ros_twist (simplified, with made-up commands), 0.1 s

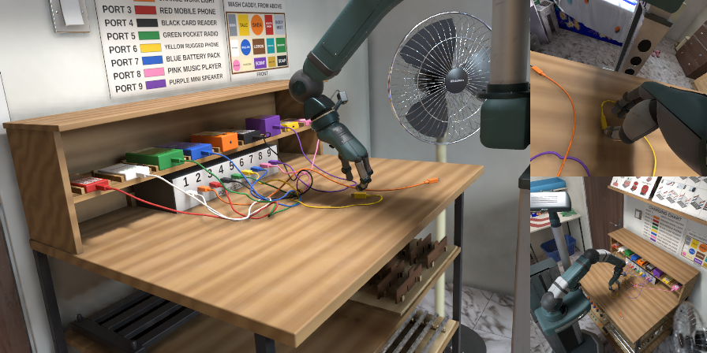R 26 492 828, 36 10 -93, -38 -89 -25, 26, tips 15 26 124, 24 67 126, 6 68 125. Base. Camera -895 12 1117, 76 61 -25, 61 -79 -8

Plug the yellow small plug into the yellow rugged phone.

twist: {linear: {x: 0.004, y: -0.005, z: 0.031}, angular: {x: 0.82, y: -0.36, z: -1.39}}
gripper: {position: 0.027}
thumb: {thumb_x: 0.000, thumb_y: 0.000, thumb_z: 0.000}
index: {index_x: 0.000, index_y: 0.000, index_z: 0.000}
middle: {middle_x: 0.000, middle_y: 0.000, middle_z: 0.000}
cmd_vel: {linear: {x: 0.000, y: 0.000}, angular: {z: 0.00}}
